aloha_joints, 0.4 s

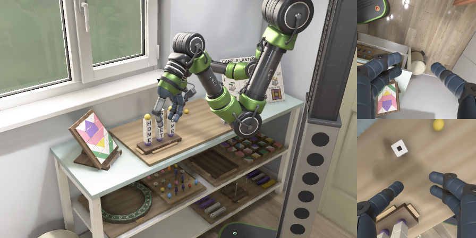R joints 15 6 82 21 -54 130, 554 -335 162, 3 -16 -99, -91 -41 4, 38, tips 0 -28 146, 12 26 146, -12 27 147. L joints 30 9 140 -25 -110 -159, 386 449 498, 6 4 -100, 39 92 6, 43, tips 0 30 146, 12 -30 146, -12 -29 146. Torso joints 824. Base. Camera 104 1421 1075, 21 -84 -49, -96 -26 3
[0.527, 0.162, 2.445, -0.428, -1.912, -2.776, 0.34, 0.000, 0.030, 0.146, 0.012, -0.030, 0.146, -0.012, -0.029, 0.146, 0.261, 0.096, 1.436, 0.365, -0.945, 2.276, 0.30, 0.000, -0.028, 0.146, 0.012, 0.026, 0.146, -0.012, 0.027, 0.147, 0.824, 0.000, 0.000, 0.000]

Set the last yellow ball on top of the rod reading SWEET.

[0.526, 0.162, 2.445, -0.429, -1.912, -2.777, 0.34, 0.000, 0.030, 0.146, 0.012, -0.029, 0.146, -0.012, -0.028, 0.146, 0.441, 0.209, 1.148, 0.372, -0.805, 2.241, 0.30, 0.000, -0.028, 0.146, 0.012, 0.026, 0.146, -0.012, 0.027, 0.146, 0.824, 0.000, 0.000, 0.000]
